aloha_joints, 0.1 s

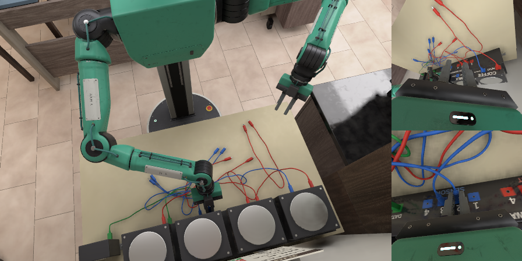R joints 65 14 -89 79 37 -71 75, 692 5 51, 51 0 -86, 0 100 0, 11. L joints 96 95 -101 135 90 -57 -7, 429 352 260, 35 -36 -86, 72 70 0, 26. Torso joints 757. Base. Camera 801 -32 1098, -40 5 -91, 23 97 -4
[1.673, 1.651, -1.755, 2.353, 1.564, -0.989, -0.117, 0.23, 1.126, 0.236, -1.546, 1.378, 0.639, -1.237, 1.303, 0.10, 0.757, 0.000, 0.000, 0.000]

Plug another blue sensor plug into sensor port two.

[1.672, 1.646, -1.756, 2.347, 1.565, -0.988, -0.118, 0.23, 1.128, 0.224, -1.540, 1.338, 0.644, -1.214, 1.280, 0.00, 0.757, 0.000, 0.000, 0.000]
